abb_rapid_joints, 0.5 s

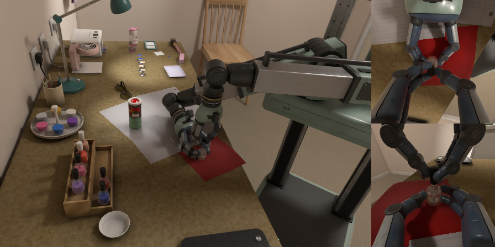R joints 56 66 130 65 -109 -34, 441 -379 22, 46 86 -23, 89 -46 3, 23, tips 0 -19 145, 12 22 147, -12 21 146. L joints -54 91 248 0 -91 24, 442 -373 73, 0 0 -100, -87 49 0, 3, tips 0 10 144, 12 -10 146, -12 -9 146. Torso joints 544. Camera 1099 -67 656, -70 -41 -58, -55 83 8
T_ROB_R: MoveAbsJ [56.2,65.9,130.5,65.1,-109.1,-33.6], vmax, fine, tool0;
T_ROB_R: g_MoveTo 23.4;
T_ROB_R: Set_thumb [0.0,-19.0,145.0];
T_ROB_R: Set_index [11.5,21.8,146.6];
T_ROB_R: Set_middle [-11.5,21.2,146.1];
T_ROB_L: MoveAbsJ [-54.1,91.3,248.4,0.0,-91.0,24.5], vmax, fine, tool0;
T_ROB_L: g_MoveTo 2.7;
T_ROB_L: Set_thumb [0.0,10.2,144.5];
T_ROB_L: Set_index [11.5,-9.9,146.4];
T_ROB_L: Set_middle [-11.5,-9.3,146.0];
Set_torso [543.6];

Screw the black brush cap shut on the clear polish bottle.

T_ROB_R: MoveAbsJ [56.2,65.9,131.2,65.1,-109.0,-33.6], vmax, fine, tool0;
T_ROB_R: g_MoveTo 8.5;
T_ROB_R: Set_thumb [0.0,6.9,132.8];
T_ROB_R: Set_index [11.5,0.3,138.5];
T_ROB_R: Set_middle [-11.5,2.1,139.2];
T_ROB_L: MoveAbsJ [-53.7,90.9,248.4,0.3,-90.7,-41.2], vmax, fine, tool0;
T_ROB_L: g_MoveTo 0.0;
T_ROB_L: Set_thumb [0.0,-18.0,127.4];
T_ROB_L: Set_index [11.5,15.1,133.3];
T_ROB_L: Set_middle [-11.5,13.8,133.9];
